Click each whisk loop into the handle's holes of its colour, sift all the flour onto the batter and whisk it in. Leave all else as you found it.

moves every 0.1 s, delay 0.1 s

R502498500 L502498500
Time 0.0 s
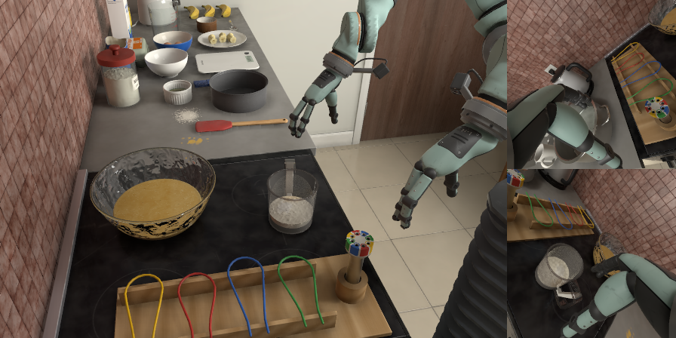C536 R534620451500600500415500447080t513490603i518589604m503590605e595531504 L560598363500600500585500553081t513510603i518411604m503411605e629544319

Lt506497501i500497499m500499500
Lt531478501i501492497m500492499
Lt548452489i503480488m500478494
Lt542431472i504474481m500472489
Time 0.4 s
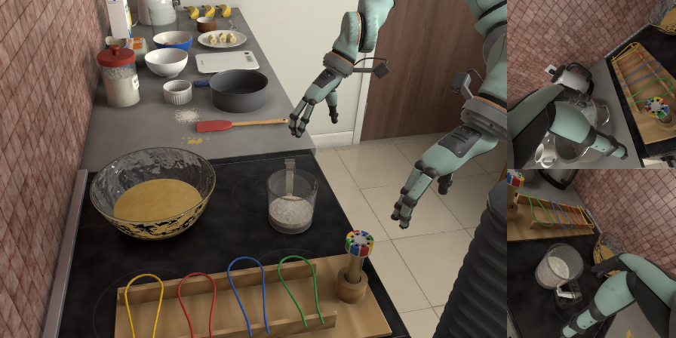C536 R534620451500600500415500447080t513490603i518589604m503590605e595531504 L560598363500600500585500553081t533499605i518406602m503405605e629544319

Lt509426460i504477481m500475486
Lt488447469i502486487m500482487
Lt483472483m500490491
Lt488488492i500496495m500495495
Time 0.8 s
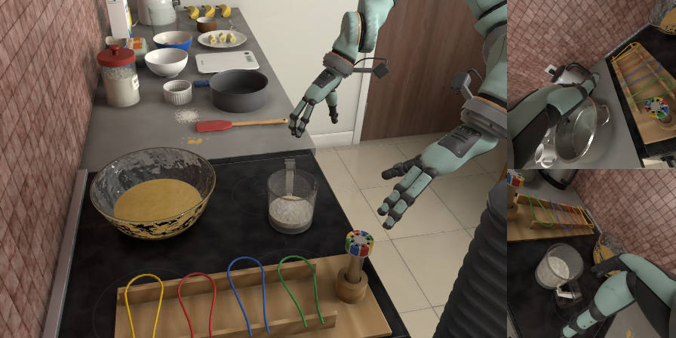C536 R534620451500600500415500447080t513490603i518589604m503590605e595531504 L560598363500600500585500553030t556421567i522383586m503374589e629544319

Lm500498497
Lt496497499 B500496502
Lm500498498 B500485506
L500499501 B499471511
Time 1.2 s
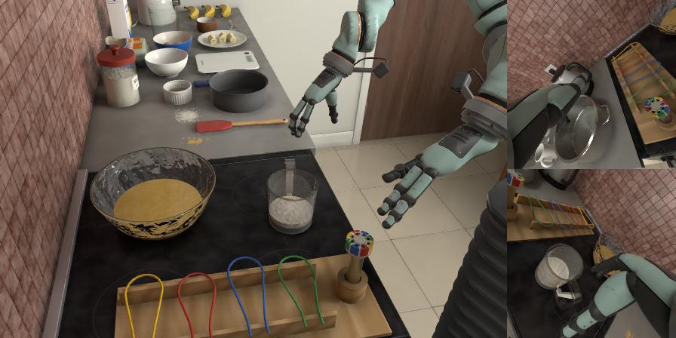C536 R533620450500600500416500446080t513490603i518589604m503590605e594531504 L560598363500600500585500553023t548413562i522382585m503372588e629544320

R498501505 B499458515
Lm500498498 B499449518
B499445520
B499445520
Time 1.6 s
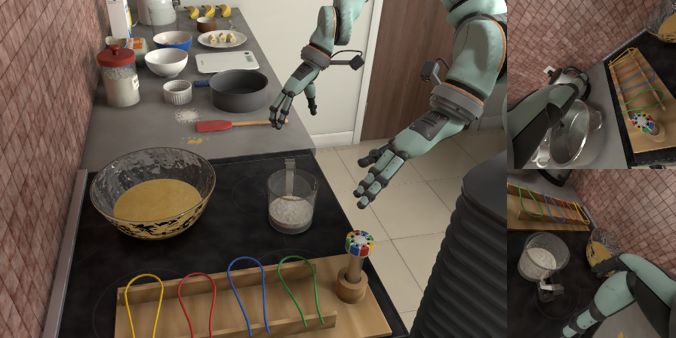C536 R521620461500600500418500443080t513490603i518589604m503590605e582531515 L552598375500600500582500557024t547413562i522382585m503370585e624544333

B499450518
B499459515
B499472511
B500486505
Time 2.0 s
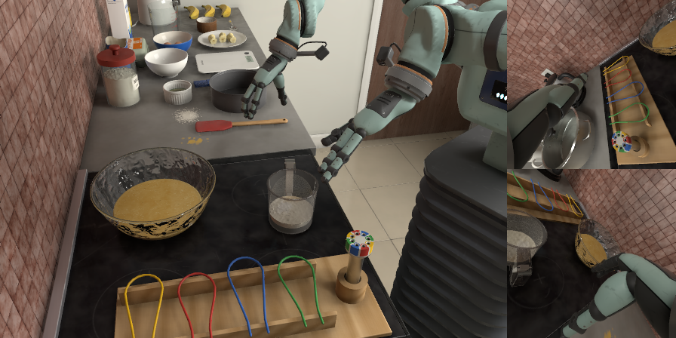C536 R507621472501600500421500438080t513490603i518589604m503590605e565531529 L542598387501600500579500562024t547413562i522382585m503370585e618544348

hold
hold
hold
hold
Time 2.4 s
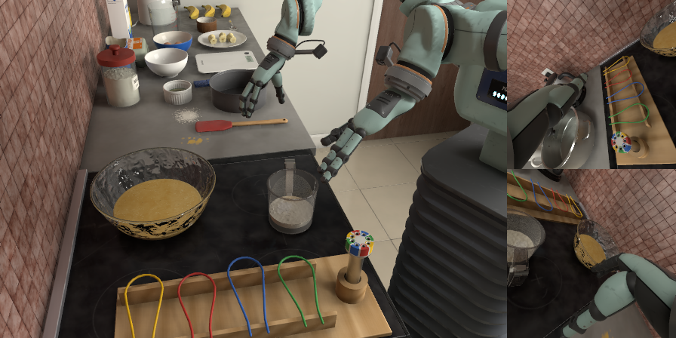C536 R507620471500600500422500438080t513490603i518589604m503590605e562531531 L543598386500600500578500562024t547413562i522382585m503370585e617544350

hold
hold
hold
hold
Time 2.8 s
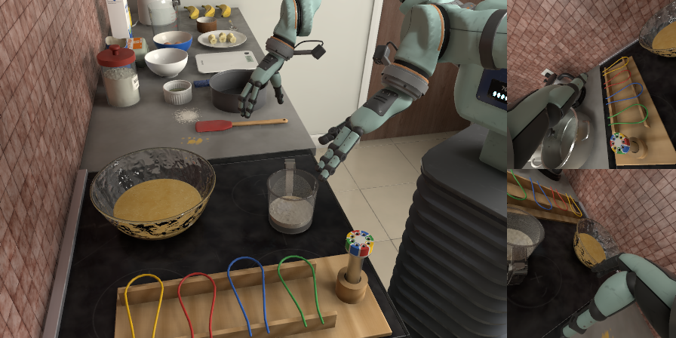C536 R506621472500600500422500438080t513490603i518589604m503590605e562531531 L542598388500600500579500562024t547413562i522382585m503370585e616544351

hold
R496498492493499502500t500501500i500499500m500499500 L503489495501507501500
R487499485484499504500t500506502i500496501m500498500 L503479490503514501500
R480502477479497505500t501527504i499483504m500490501 L504472480505521501500
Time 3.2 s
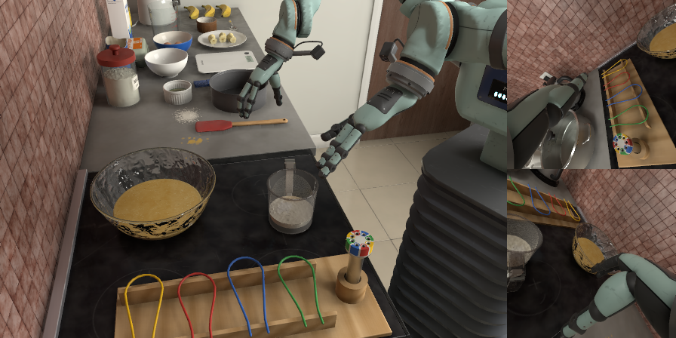C536 R505620469498600492422494438080t513491604i518588605m503589605e561533532 L542595386500600501583500556024t547413562i522382585m503370585e617544350

R476505470477495507500t500506501i500494501m500496500 L506466470507526501500
R477506466478495507500i500498499m500496500 L509464461508527504500
R478506462479495506500t500503500i500498500m500498500 L512466455508527507500
R476506456478494505500t501529499i500483501m500490500 L516470452507527510500
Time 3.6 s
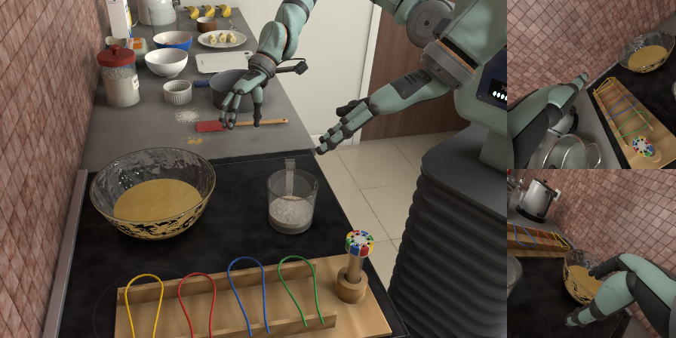C536 R495623455492591460428467439068t513500606i517579607m503583606e552554541 L544581373498599512598500521024t547413562i522382585m503370585e630550335

R471506450476494503500t500497499i500502499m500498500 L519473451505526513500
R469505443476495501500t500507499i500496499m500496499 L520478451503525516500
R470503439478496499500t500482498i500510498m500504500e473566457 L521482451501525519500
R474500435483497496500m500503500 L522487454498524522500
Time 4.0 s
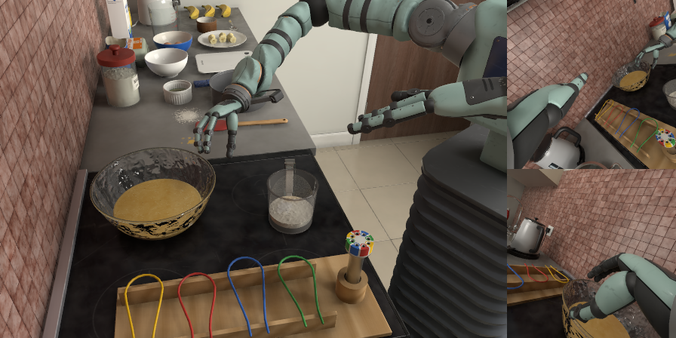C536 R482625431495572431434446448052t513511606i517573607m503577605e540583534 L552570351483596521596521483024t547413562i522382585m503370585e645562323

R479497433487499492500 L521492459496522522500
R486491431493503487500t500495499i500503499 L517496470497518518500
R491487431498506482500 L511498483498514512500
R498482434504510478500 L505499494498508506500
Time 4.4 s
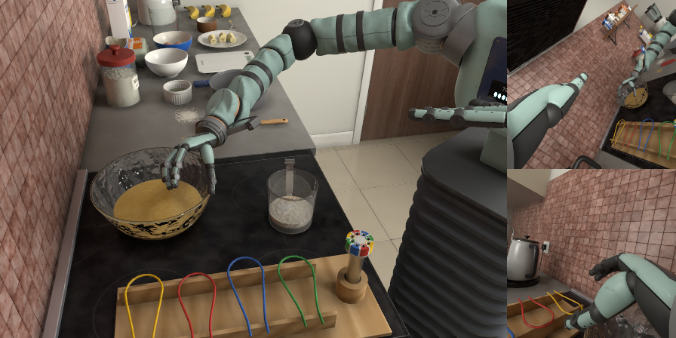C536 R474624401506561421425450456069t513498605i517580606m503581605e529595510 L558567336462589526577545455024t547413562i522382585m503370585e654575319

R504480439510514476500
R508480452513516477500
R510482465513516480500
R508486476509514485500
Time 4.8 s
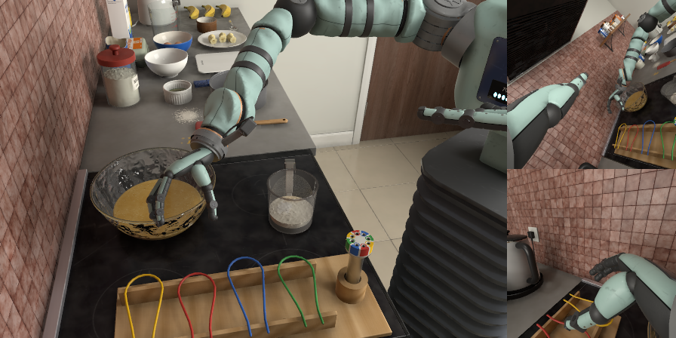C536 R476618377514567427407485468070t513498604i517581605m503581605e523572481 L559567335461588526573547451024t547413562i522382585m503370585e653577319

R506490484506511490500
R504495493503507494500 L501499502
R502498500
hold
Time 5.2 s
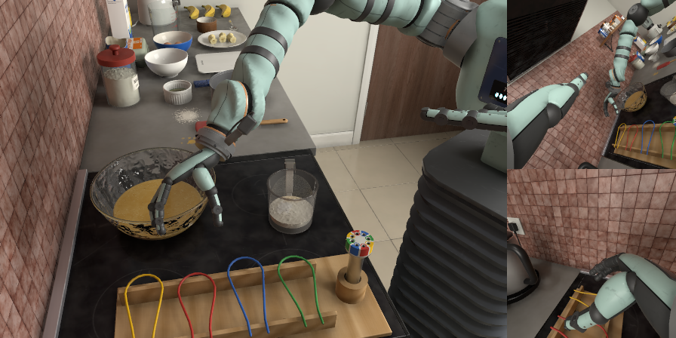C536 R478614370514570430402500480070t513498604i517581605m503581605e529555464 L559567334461588526573547451024t547413562i522382585m503370585e653577319

hold
hold
hold
R503498502 L502498501
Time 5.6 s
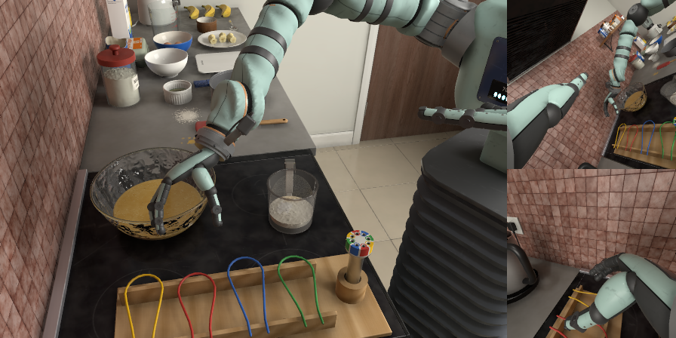C536 R478615370514570430402500480070t513498604i517581605m503581605e529555464 L559567335461588526573547451024t547413562i522382585m503370585e653577319

R504498503 L502497502
hold
hold
L501498501
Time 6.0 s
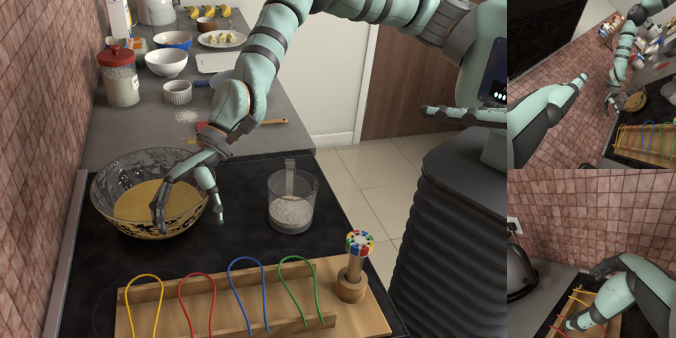C536 R478615371514571430402500481070t513498604i517581605m503581605e528555465 L559567335461588526573547451024t547413562i522382585m503370585e654577319

hold
L501499501
R503505501e496514503 L501504501e495510501
R502513501e490531510 L500512501e493520500
R501521501501500500500e488543512 L499520501e494526498
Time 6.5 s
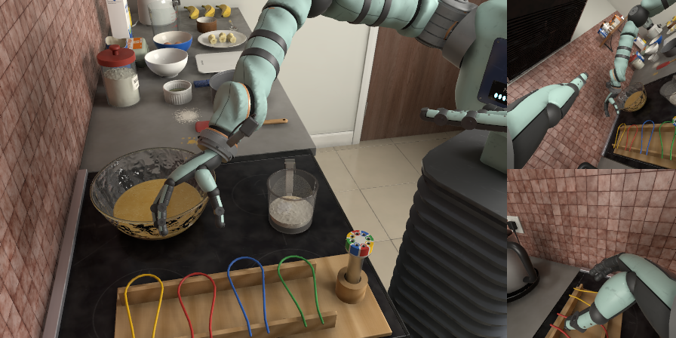C536 R479617371514571431402500480070t513498604i517581605m503581605e528557466 L559568335461588526573547451024t547413562i522382585m503370585e653578319

R500525501e488548511 L499525501501500499500e495530497
R500526501e489548510 L500526500e495531497
R501522501e491541508 L501521500e496527497
R501519501e493537506 L502519501e496524496
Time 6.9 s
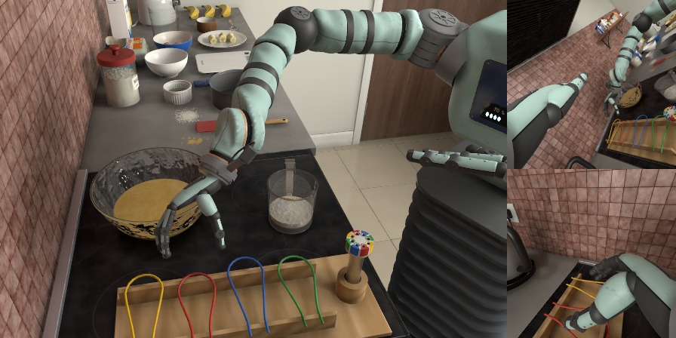C536 R478629371514572432402500481070t513498604i517581605m503581605e523576472 L558581335462588527574547452024t547413562i522382585m503370585e652591318

R503519501e493537505 L502519502e496525496
R502519502e493537505 L501518501e496525496
R501518501e493538504 L501518501e496524496
R501517501e494540504 L501518502e497523495
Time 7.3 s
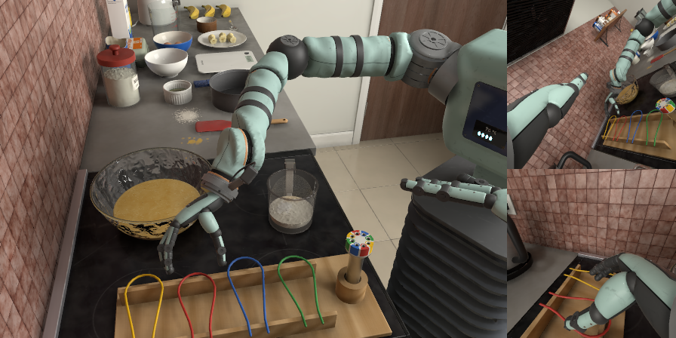C536 R478638371514571431402500481070t513498604i517581605m503581605e519592475 L559590335461588527574547452024t547413562i522382585m503370585e651602316

R501513501e494538504 L502513502e497520495
R502505501499500500500e495533503 L503506502499500501500e496515496
R502498501e498522501 L503500502
R502496502
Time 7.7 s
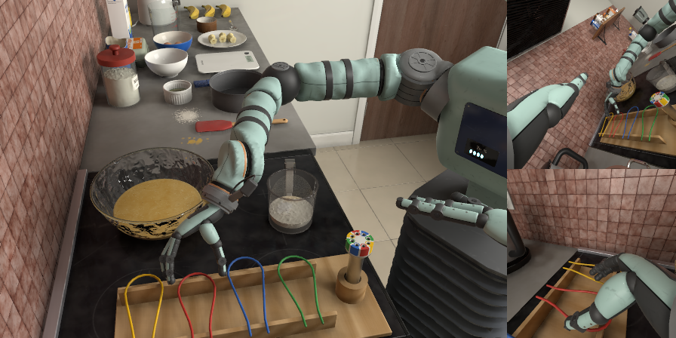C536 R478643371514571431402500481070t513498604i517581605m503581605e517608477 L559595335461588526574547451024t547413562i522382585m503370585e650610314

L502498502
hold
hold
R500509496 L500500500
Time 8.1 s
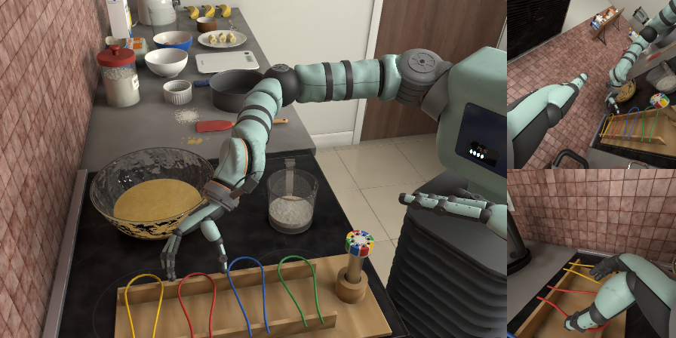C536 R479642371514571431402500481070t513498604i517581605m503581605e517610478 L559594335461588526573547451024t547413562i522382585m503370585e650610314

R500517493499499500500
R500520492
R501520492499500500500
R501519493
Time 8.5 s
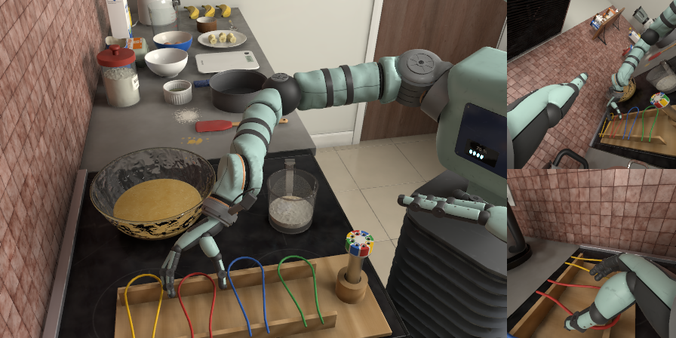C536 R478649368515570430402500480070t513498604i517581605m503581605e517614475 L559594335461588526573547451024t547413562i522382585m503370585e650610314

R501515494
R501508497
R501502499
hold
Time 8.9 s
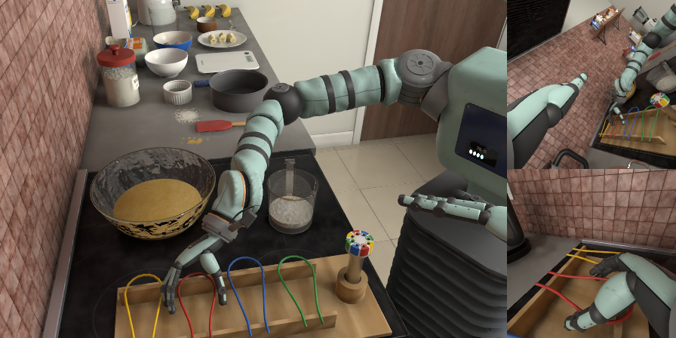C536 R478655365514570430402500480070t513498604i517581605m503581605e518618472 L559594335461588526573547451024t547413562i522382585m503370585e650610314

Rt500503500i500497500m500498500
Rt500509500i500491500m500492500
Rt500513500i500487500m500488500
Rt500502500i500499500m500499500
Rt500505500i500497500m500499500
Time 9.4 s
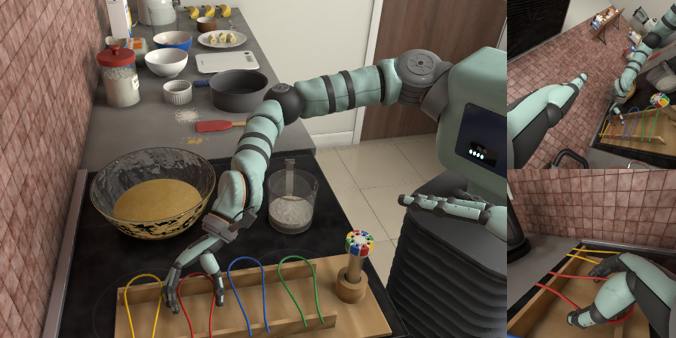C536 R478655365514570430402500480055t513506604i517572605m503574606e518618472 L559594335461588526573547451024t547413562i522382585m503370585e650610314

Rt500505500i500497500m500499500
hold
Ri500497500
Rt500504500i500496500m500498500
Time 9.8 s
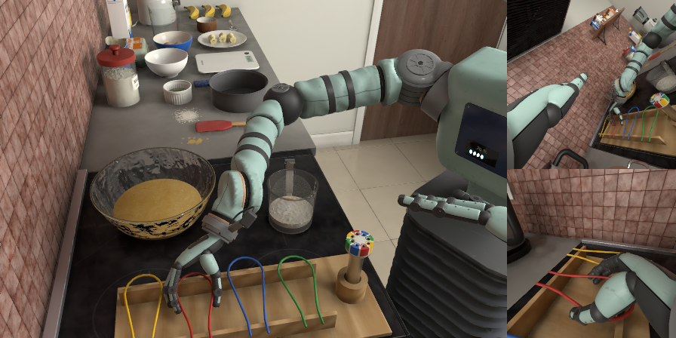C536 R478655365514570430402500480049t513509605i517571605m503572606e518618472 L559595335461588526573547451024t547413562i522382585m503370585e650610314

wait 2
Ri500496500
hold
R500498501
hold
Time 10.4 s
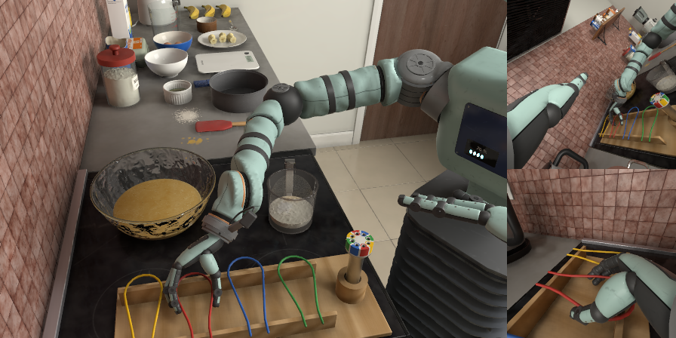C536 R478655365514570430402500480048t512510605i518570605m504570606e518618472 L559595335461588526573547451024t547413562i522382585m503370585e650610314

R500498501
hold
hold
R504484501501500500500
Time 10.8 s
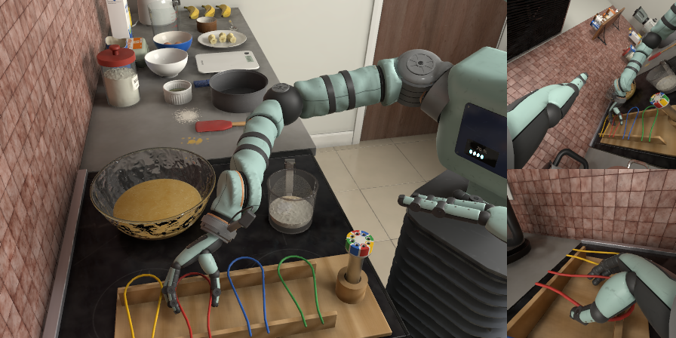C536 R478655365514570430402500480048t512510605i518570605m504570606e518618472 L559595335461588526573547451024t547413562i522382585m503370585e650610314

R508468501504500500500
R518454502512497502500
R528445502522492504500
R536444502530484505500
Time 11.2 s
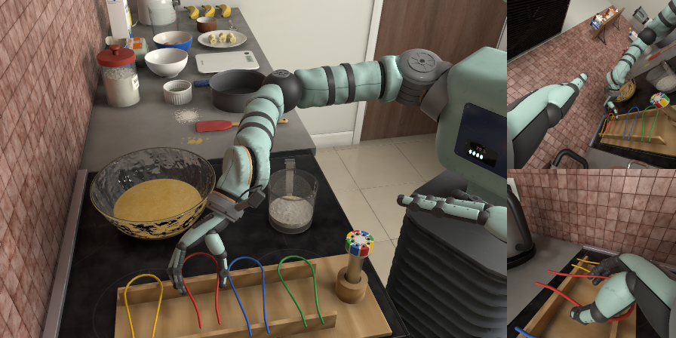C536 R483641366515578440403501477048t512510605i518570605m504570606e517610471 L559595335461588526574547451024t547413562i522382585m503370585e650610314

R542448502535477507500t502504500
R544455503536472509500
R544461504534469511500
R545466505529466513500
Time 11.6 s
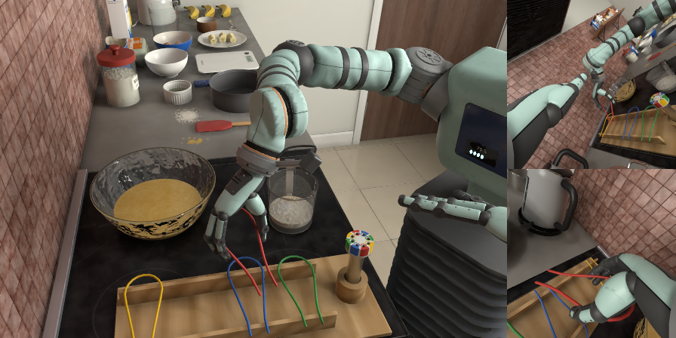C536 R500621368515598491416508447047t514510605i518570605m504570606e520590461 L559595335461588526573547451024t547413562i522382585m503370585e650610314

R547471507525464516500
R547475509520463519500e511478492
R548479510514462521500
R547484512507462523500
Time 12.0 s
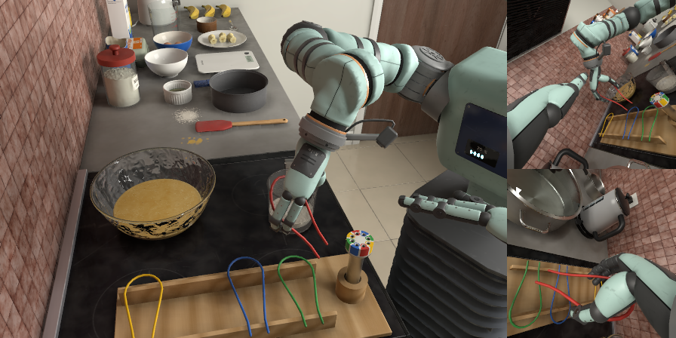C536 R519609372483595525451514414047t514510605i518570605m504570606e526578454 L559595335461588526573547451024t547413562i522382585m503370585e650610314

R546488514502462524500
R543493515496464525500
R539499515491467523500
R528505512491476517500
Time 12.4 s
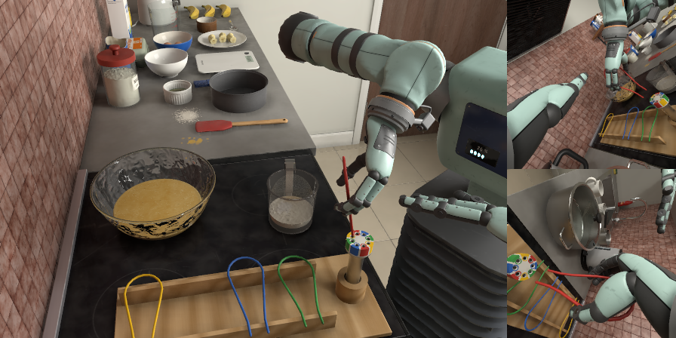C536 R537605377440580503500503400047t514510605i518570605m504570606e525576460 L559595335461588526573547451024t547413562i522382585m503370585e650610314

R517509508493486510500
R509506503496493504500
R504501501t499504500
hold
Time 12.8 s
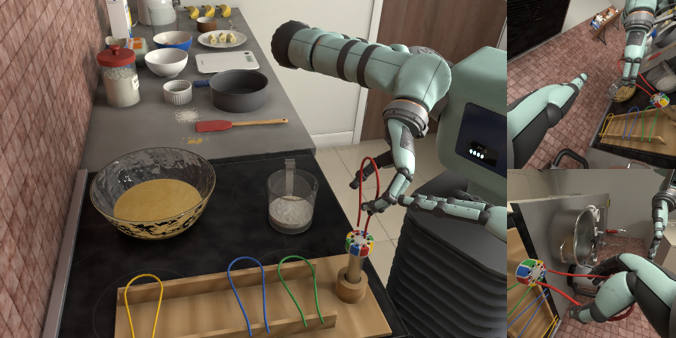C536 R543608379431571484519496402047t514510605i518570605m504570606e522582465 L559595335461588526573547451024t547413562i522382585m503370585e650610314

hold
R502505500500500502500
R502510499500499503500
R502512500
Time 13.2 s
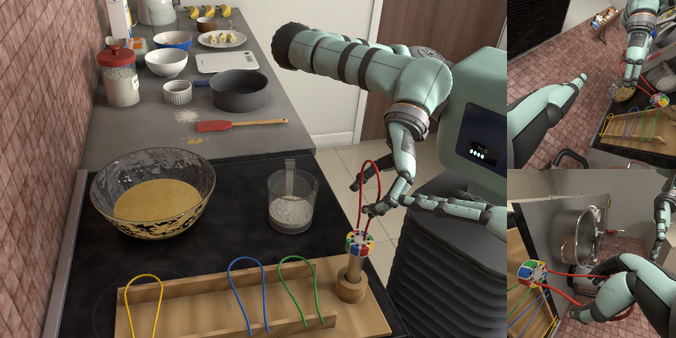C536 R543609378430570484519496402047t513510605i518570605m504570606e522582465 L559595335461588526573547451024t547413562i522382585m503370585e650610314

R501512501500501501500
R501509501500506501500
R502505500500513500500
R502502500500522499500
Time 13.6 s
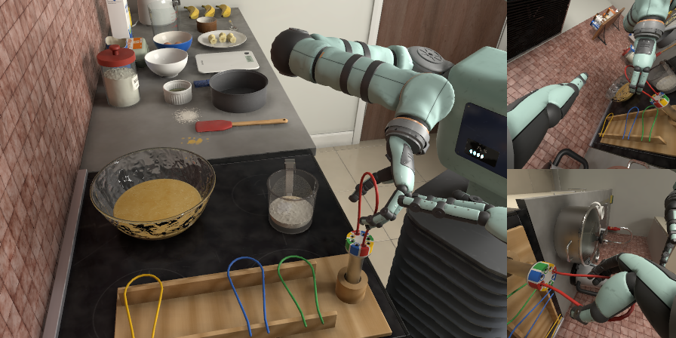C536 R543614378428569488513497401047t513510605i518570605m504570606e522584462 L559595335461588526574547451024t547413562i522382585m503370585e650610314

R502499499500530500500
R503498499501533500500
R502498499500533500500
R501497500500529501500
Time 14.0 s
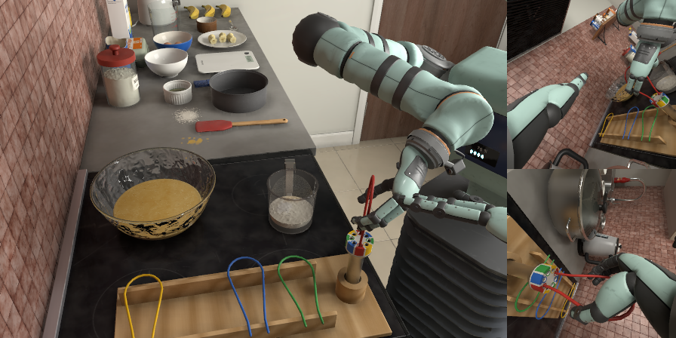C536 R544615378431569520469497405047t513510605i518570605m504570606e531573448 L559595335461588526573547451024t547413562i522382585m503370585e650610314

R501497501500522501500t502503500
R501498502499513500500
R500498502
hold
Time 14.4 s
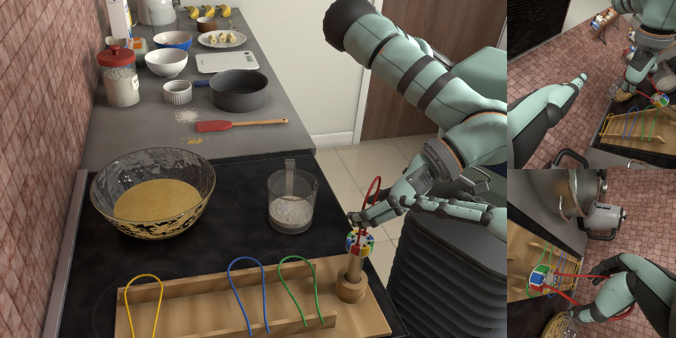C536 R544615379438569539444497417047t514510605i518570605m504570606e542563440 L560595335461588526573547451024t547413562i522382585m503370585e650610314

hold
hold
hold
Rt500502500i500498500
Rt499500500i500499500
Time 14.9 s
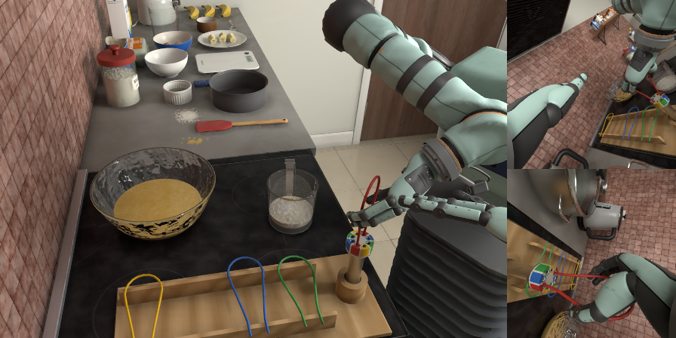C536 R544615379438569538444497417047t514510605i518570605m504570606e543563440 L559595335461588526573547451024t547413562i522382585m503370585e650610314

Rt500499500i500501500m500501500
Rt500498500i500502500m500502500
Rt501498500i500503500m500503500
Rt500497500i500503500m500504500
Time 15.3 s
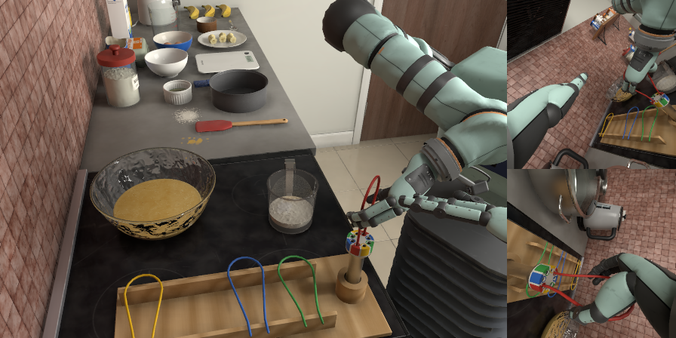C536 R544615379438569538444497417050t514508605i518572605m503571606e543563440 L559595335461588526573547451024t547413562i522382585m503370585e650610314

Rt500492500i500508500m500508500
Rt499492500i500506500
hold
hold
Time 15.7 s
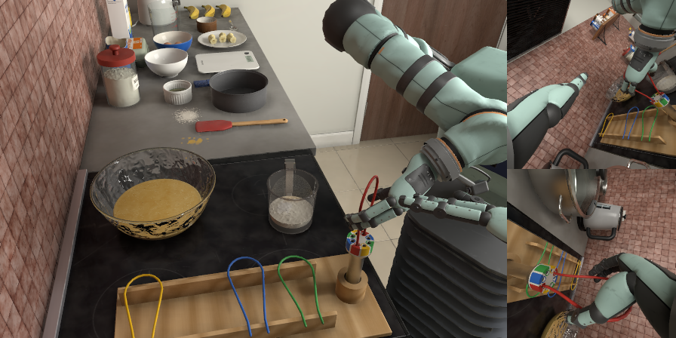C536 R544615379438569538444497417064t514502605i518579605m503578606e543563440 L559595335461588526573547451024t547413562i522382585m503370585e650610314

R505494499t499498500i500501500m500502500
R513485494
R515474491498500497500t500499500e509493496
R510467494494501491500e500495505
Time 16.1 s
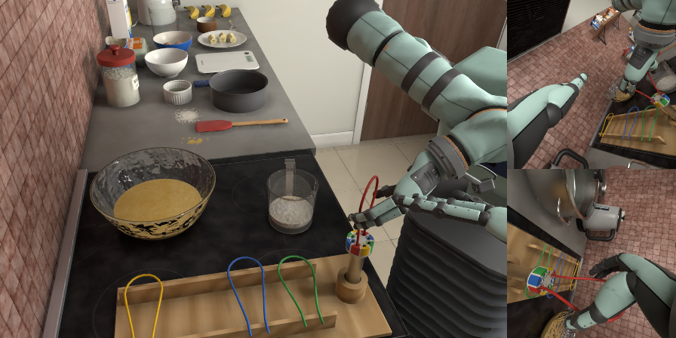C536 R546612377439569538444497417069t513498605i518580605m503581606e545561438 L559595335461588526574547451024t547413562i522382585m503370585e650610314

R492462502488502481500e480501525
R468458513481502471500e459514546
R449467521475505466500 L495500509
R441488524472510464500 L490504519
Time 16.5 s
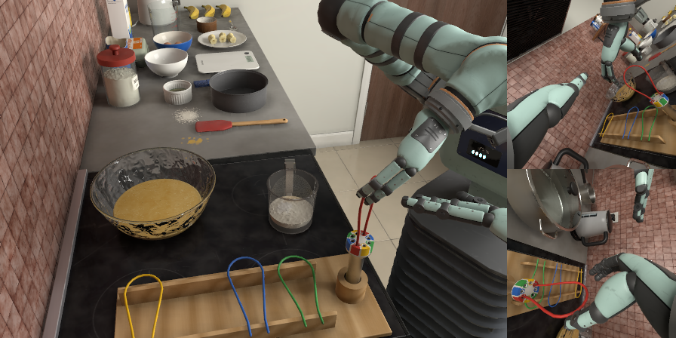C536 R544597376461588526442498419070t513498605i518580605m503581606e537561450 L560595335460588526573547451024t547413562i522382585m503370585e650610314

R446514521471515466500 L485508530
R458538516471521470500 L479511542
R472556510471525474500 L476512551
R484566505473526480500 L474512554
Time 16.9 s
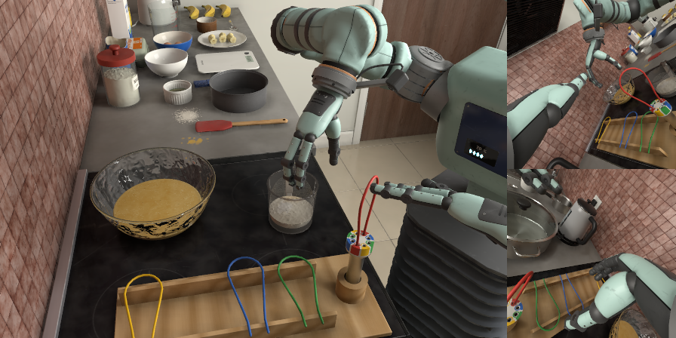C536 R523602384511598485424499435070t513498605i518580605m503581606e521580476 L553598347461588526574547451024t547413562i522382585m503370585e645612315

R494570500475525486500e492554524 L474512554
R501569496477524490500 L475513552501500500500
R505558495481519493500 L480513542
R506539495486513496500 L487513528
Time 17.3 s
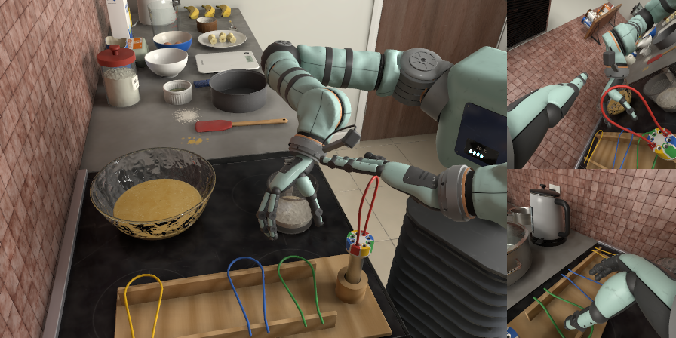C536 R519632383520580444405500468070t513498605i518581605m503581606e517603488 L541605370461588526574547451024t547413562i522382585m503370585e631614321

R505521496491508498500 L495510515
R503507497 L500503506
R502500499
hold
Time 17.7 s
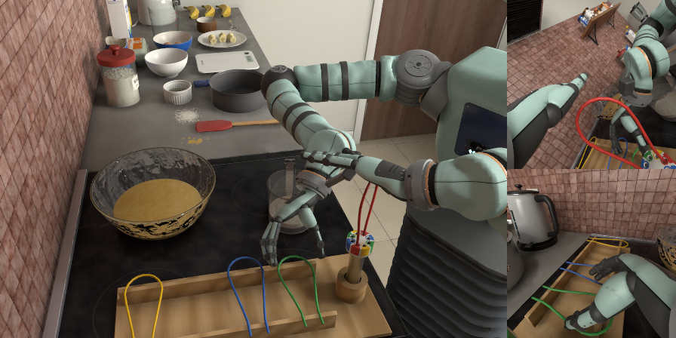C536 R520643381515570431402501480070t513498605i518580605m503581606e517615487 L537609378461588527574547452024t547413562i522382585m503370585e627616323

hold
hold
L501499500
R501498499 L501499499
hold
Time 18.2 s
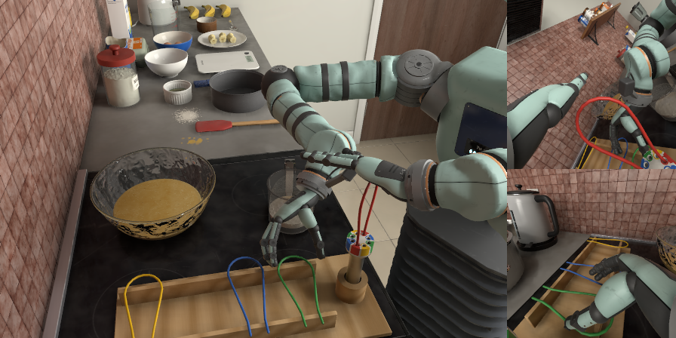C536 R520643380515571431402501480070t513498605i518580605m503581606e517615487 L537609378461588527574547452024t547413562i522382585m503370585e627616323

hold
hold
R502505498 L502503502
R503512494 L502508502499501501500
R503517492 L501510501
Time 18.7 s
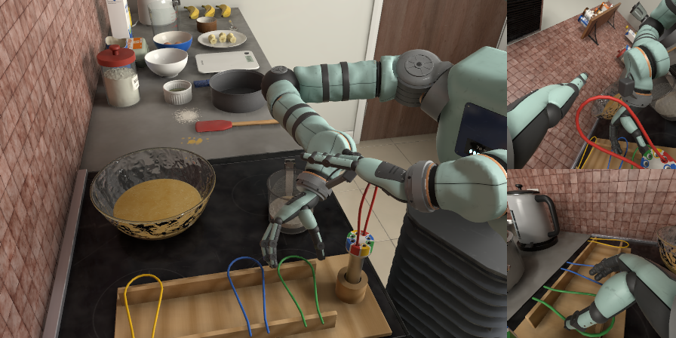C536 R520644380515571431402501480070t513498605i518580605m503581606e517615486 L537610378461588527574547452024t547413562i522382585m503370585e627616323

R504520491 L500510499
R504517492499500501500 L500511499
R502513494t500502500i500497500m500498500 L499513498
R501507497t500507500i500492500m500492500e501504495 L498513498
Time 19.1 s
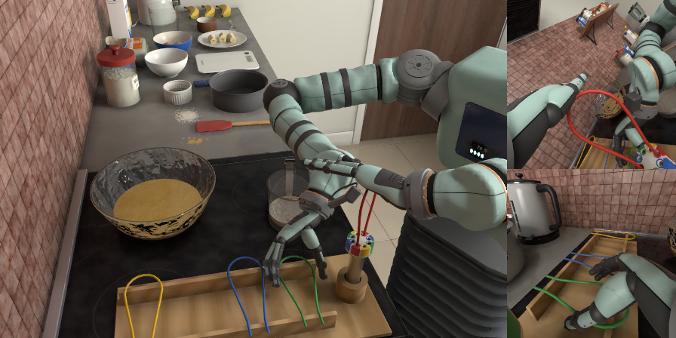C536 R521652376514570430402500480070t513498605i518580605m503581606e518622483 L537612378461588527573547451023t546412562i522382585m503370585e627619324

Rt500511500i500488500m500489500e499498498 L497513499
Rt500511500i500490500m500489500 Lt501501501
Rt500503500i500495500m500495500
R499498499t500499500i500499500m500500499 Lt502501501
